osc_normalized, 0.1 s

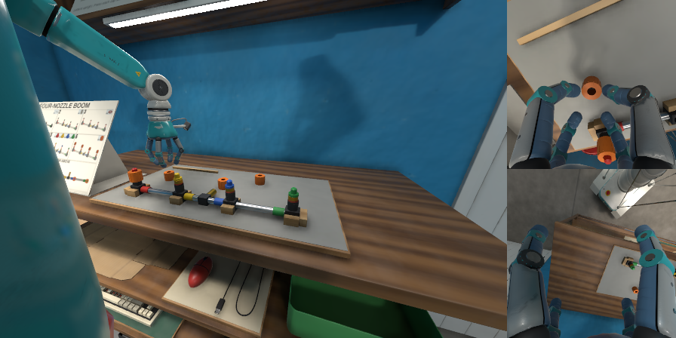R 418 -21 360, 0 0 -100, 0 100 0, 126, tips 0 -73 123, 72 0 123, 0 72 123, -72 0 123. L 293 643 80, -1 1 -100, 82 -58 -1, 41, tips 0 27 123, 27 0 123, 0 -27 123, -27 0 123. Base. Head 47 19. Camera 140 68 234, 64 69 -33, 73 -68 0

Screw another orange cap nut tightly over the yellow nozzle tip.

[0.000, 0.000, 0.000, 0.000, 0.000, 0.000, -1.00, 0.000, 0.000, 0.000, 0.000, 0.000, 0.000, 0.000, 0.000, 0.000, 0.000, 0.000, 0.000, 0.002, 0.000, -0.038, 0.000, 0.000, 0.000, 0.36, 0.000, 0.000, 0.000, 0.000, 0.000, 0.000, 0.000, 0.000, 0.000, 0.000, 0.000, 0.000, 0.000, 0.000, 0.000, 0.000, 0.000]
